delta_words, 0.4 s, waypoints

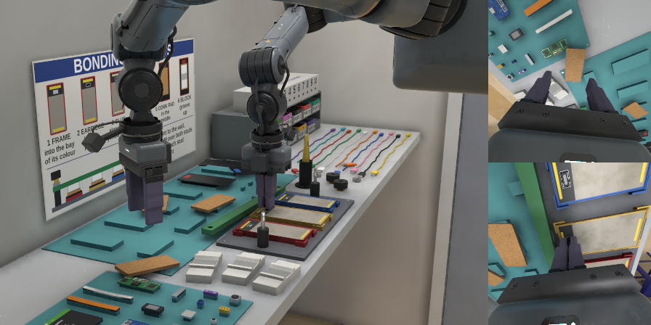R 48 444 1286, 0 100 0, 91 0 -41, 7. L -167 364 1009, 1 100 0, -51 0 86, 67. Base. Camera 476, 0 27 96, 100 0 0

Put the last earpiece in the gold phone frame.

R down 9 tipaway 0 open 15 B500500500
